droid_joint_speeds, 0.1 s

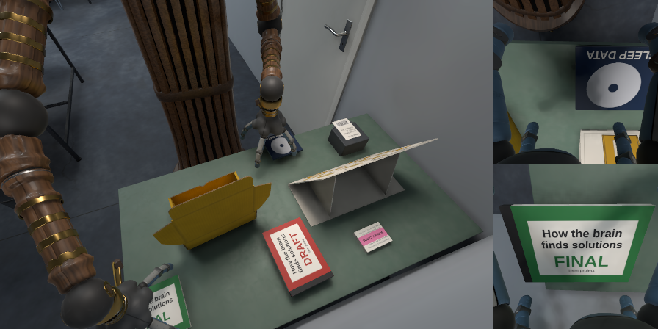R joints 26 57 -86 45 63 -69 -32, 805 -254 63, 0 0 -100, 57 82 0, 195, tips 0 -132 164, 133 0 164, 0 132 164, -132 0 165. L joints -30 -35 17 128 10 -93 -20, 295 253 68, 0 0 -100, -80 60 0, 195, tips 0 116 175, 116 0 175, 0 -116 176, -116 0 175. Torso joints 554. Base. Camera 925 29 849, -57 12 -81, 23 97 -2

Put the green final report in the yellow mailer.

[-0.10, -0.04, 0.04, -0.20, 0.01, 0.10, -0.09, 0.00, 0.000, 0.038, 0.026, -0.033, 0.000, 0.022, 0.000, -0.032, 0.021, 0.042, 0.000, 0.021, 0.00, 0.00, 0.00, 0.00, 0.00, 0.00, 0.00, 0.00, 0.000, 0.000, 0.000, 0.000, 0.000, 0.000, 0.000, 0.000, 0.000, 0.000, 0.000, 0.000, 0.000, 0.000, 0.000, 0.00]
